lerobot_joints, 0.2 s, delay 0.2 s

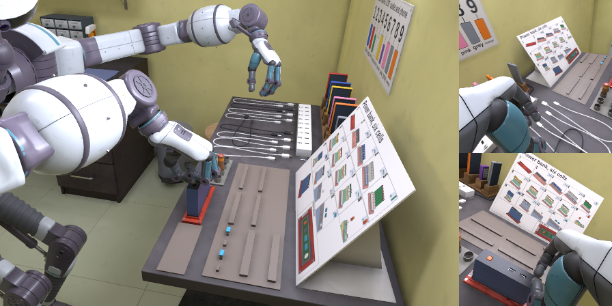R joints 141 45 -99 128 61 -78 89, 669 -60 101, 2 7 -100, 100 -1 2, 0, tips 25 44 133, 27 70 136, 9 54 84. L joints 123 71 -71 86 113 -74 -12, 757 444 171, -17 -26 -95, -84 54 0, 30, tips 21 -32 153, 30 -83 155, 6 -83 154. Torso joints 274. Base. Camera 855 -712 578, -14 86 -50, 98 18 4
{"right_j1.pos": 141.5, "right_j2.pos": 45.3, "right_j3.pos": -98.6, "right_j4.pos": 128.4, "right_j5.pos": 61.5, "right_j6.pos": -78.5, "right_j7.pos": 89.5, "right_grip.pos": 0, "right_thumb_x.pos": 24.7, "right_thumb_y.pos": 44.0, "right_thumb_z.pos": 133.1, "right_index_x.pos": 27.1, "right_index_y.pos": 69.8, "right_index_z.pos": 135.9, "right_middle_x.pos": 8.7, "right_middle_y.pos": 54.5, "right_middle_z.pos": 84.1, "left_j1.pos": 122.5, "left_j2.pos": 71.2, "left_j3.pos": -70.8, "left_j4.pos": 86.4, "left_j5.pos": 113.4, "left_j6.pos": -74.1, "left_j7.pos": -12.1, "left_grip.pos": 26, "left_thumb_x.pos": 21.3, "left_thumb_y.pos": -32.5, "left_thumb_z.pos": 153.1, "left_index_x.pos": 29.6, "left_index_y.pos": -83.2, "left_index_z.pos": 154.9, "left_middle_x.pos": 5.9, "left_middle_y.pos": -83.4, "left_middle_z.pos": 154.3, "t1.pos": 274.1, "forward.pos": 0.0, "left.pos": 0.0, "turn_left.pos": 0.0}

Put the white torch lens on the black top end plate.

{"right_j1.pos": 141.1, "right_j2.pos": 45.1, "right_j3.pos": -98.8, "right_j4.pos": 128.4, "right_j5.pos": 60.9, "right_j6.pos": -78.4, "right_j7.pos": 89.7, "right_grip.pos": 0, "right_thumb_x.pos": 25.4, "right_thumb_y.pos": 46.9, "right_thumb_z.pos": 131.9, "right_index_x.pos": 27.4, "right_index_y.pos": 67.3, "right_index_z.pos": 134.8, "right_middle_x.pos": 8.7, "right_middle_y.pos": 54.4, "right_middle_z.pos": 83.7, "left_j1.pos": 122.5, "left_j2.pos": 71.2, "left_j3.pos": -70.8, "left_j4.pos": 86.4, "left_j5.pos": 113.4, "left_j6.pos": -74.1, "left_j7.pos": -12.1, "left_grip.pos": 26, "left_thumb_x.pos": 21.7, "left_thumb_y.pos": -33.2, "left_thumb_z.pos": 153.6, "left_index_x.pos": 29.6, "left_index_y.pos": -83.4, "left_index_z.pos": 155.0, "left_middle_x.pos": 5.8, "left_middle_y.pos": -83.8, "left_middle_z.pos": 155.0, "t1.pos": 274.1, "forward.pos": 0.0, "left.pos": 0.1, "turn_left.pos": 0.0}
